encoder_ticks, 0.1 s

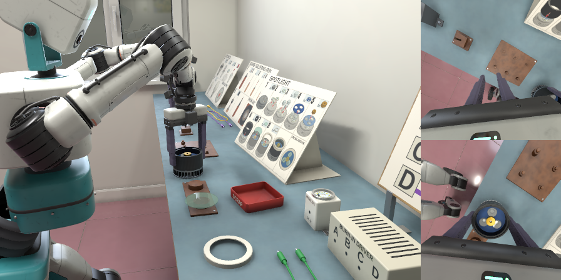R joints 121 -9 -121 76 -49 68 147, 436 82 831, 0 0 -100, 98 18 0, 95. L joints 114 56 -101 85 -78 100 -126, 493 362 912, 0 0 -100, 42 -91 0, 34. Torso joints 217. Base. Camera 103 -953 1243, 35 88 -31, 93 -38 -2
3421,1945,675,2909,1495,2827,3725,95,3340,2685,904,3014,1163,3187,612,34,217,0,0,2048

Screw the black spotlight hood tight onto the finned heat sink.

3421,1945,675,2910,1495,2826,3725,106,3339,2686,904,3015,1163,3187,612,34,217,0,0,2048
